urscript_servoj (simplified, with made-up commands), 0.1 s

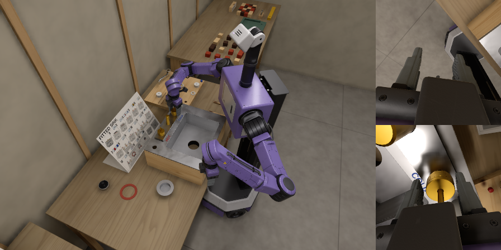R joints 57 45 125 123 19 143 154, 408 -150 213, -1 0 -100, 62 -79 0, 54. L joints 153 101 53 128 -14 -157 100, 340 399 327, 0 0 -100, 0 -100 0, 51. Torso joints 764. Base. Camera 541 916 1323, -13 -64 -76, -98 20 0
right: servoj([0.9911, 0.7797, 2.1803, 2.1427, 0.3302, 2.5045, 2.6817])
right: rq_move(109)
left: servoj([2.6788, 1.7601, 0.9195, 2.2307, -0.2445, -2.7381, 1.7516])
left: rq_move(117)
set_torso([0.764])
set_base([0.000, 0.000, 0.0000])

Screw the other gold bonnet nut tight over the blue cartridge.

right: servoj([0.9938, 0.7828, 2.1779, 2.1463, 0.3319, 2.4999, 2.6695])
set_base([0.000, 0.000, -0.0006])
